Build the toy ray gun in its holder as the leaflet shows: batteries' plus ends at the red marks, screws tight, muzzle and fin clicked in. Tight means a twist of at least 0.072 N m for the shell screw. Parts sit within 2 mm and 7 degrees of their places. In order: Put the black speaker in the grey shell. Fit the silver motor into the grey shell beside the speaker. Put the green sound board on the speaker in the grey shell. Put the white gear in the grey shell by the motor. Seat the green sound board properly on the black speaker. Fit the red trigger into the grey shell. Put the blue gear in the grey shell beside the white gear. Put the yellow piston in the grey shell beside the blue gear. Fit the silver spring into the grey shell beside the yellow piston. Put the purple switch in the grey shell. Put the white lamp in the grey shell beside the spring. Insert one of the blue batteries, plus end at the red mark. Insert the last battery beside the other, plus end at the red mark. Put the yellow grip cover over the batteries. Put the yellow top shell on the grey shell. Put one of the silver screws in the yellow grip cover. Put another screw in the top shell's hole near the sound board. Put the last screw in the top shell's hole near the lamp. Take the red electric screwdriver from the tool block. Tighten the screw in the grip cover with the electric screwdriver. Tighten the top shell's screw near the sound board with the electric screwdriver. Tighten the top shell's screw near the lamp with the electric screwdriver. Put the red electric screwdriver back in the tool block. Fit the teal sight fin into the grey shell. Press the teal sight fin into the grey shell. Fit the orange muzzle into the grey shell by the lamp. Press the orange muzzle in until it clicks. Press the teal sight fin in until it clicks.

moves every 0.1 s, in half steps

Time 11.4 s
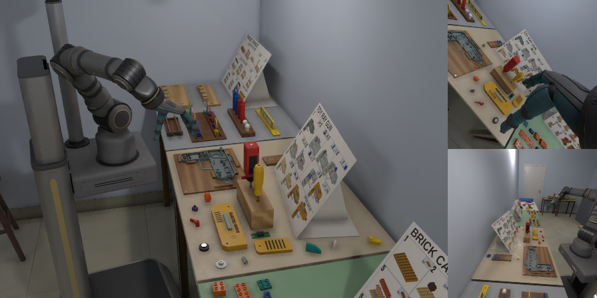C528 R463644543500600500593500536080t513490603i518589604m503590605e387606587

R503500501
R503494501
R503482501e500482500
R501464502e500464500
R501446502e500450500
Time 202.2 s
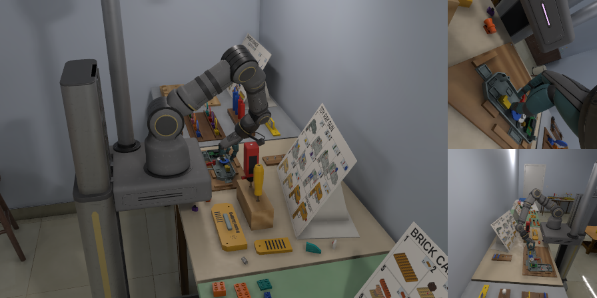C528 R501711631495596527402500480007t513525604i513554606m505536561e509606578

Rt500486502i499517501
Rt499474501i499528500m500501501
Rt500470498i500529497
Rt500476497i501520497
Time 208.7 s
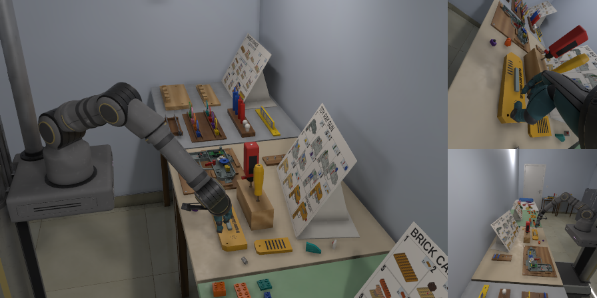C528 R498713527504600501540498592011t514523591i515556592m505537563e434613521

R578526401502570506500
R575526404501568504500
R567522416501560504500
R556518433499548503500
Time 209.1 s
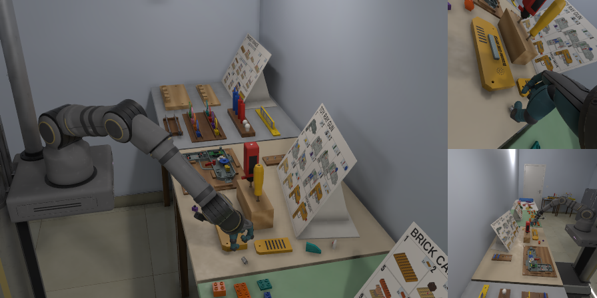C528 R510717512501600501571499570011t514523591i515556592m505537563e437623518

R535510459499530503500
R518506480
hold
R502500499
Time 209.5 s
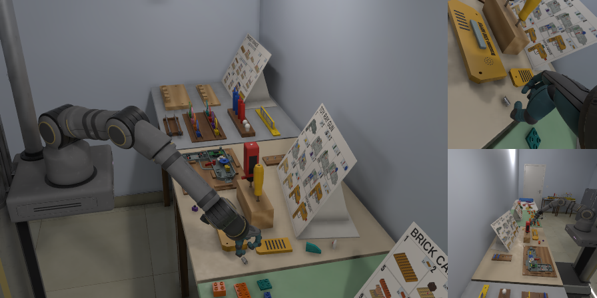C528 R513718508500600501577500563011t514523591i515556592m505537563e438627518

hold
hold
R497510502499516498500
R492520503499530498500
R488528503499542498500e494474502
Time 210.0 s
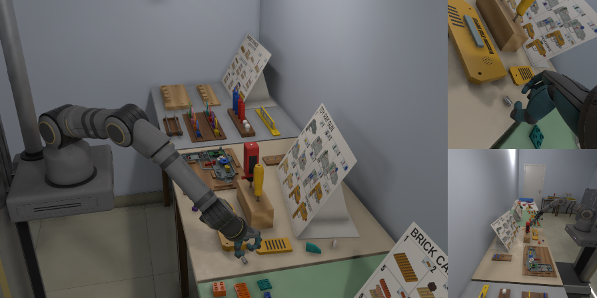C528 R513720508500600500583499555011t514523591i515556592m505537563e437625518

R486530505500542500500e493480500
R488534503498530501500
R492534503
R496524501
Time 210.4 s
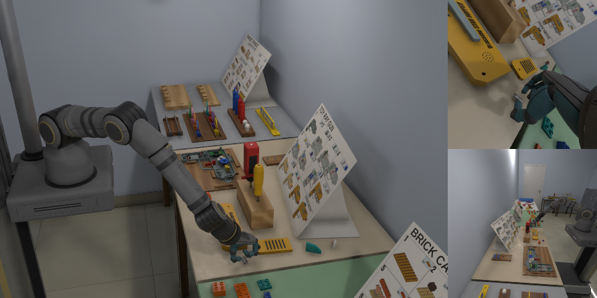C528 R511726508500600500591500541011t514523591i515556592m505537563e437624518

R498514501500502500500
R500504500
Rt500503500i500497500
Rt500505500i500495500
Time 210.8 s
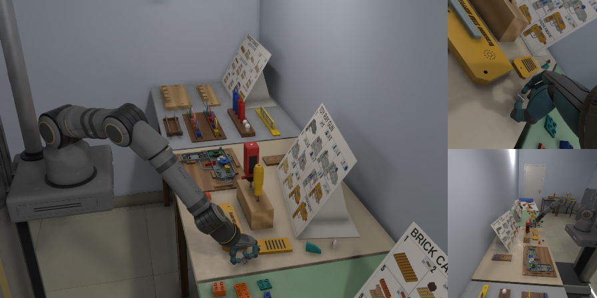C528 R511727508500600500592500540009t514524591i515555592m505537563e437625518

Ri500495500
Ri500495500
Ri501495500
Ri501495500
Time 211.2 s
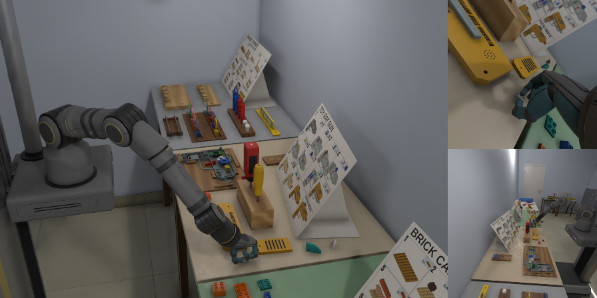C528 R511727508500600500591500540003t514528591i515549592m505537563e437625518

Rt500502500i501494500
Rt500503500i500495500
Rt501500499i500498499
Rt501503498i501497497m500500498
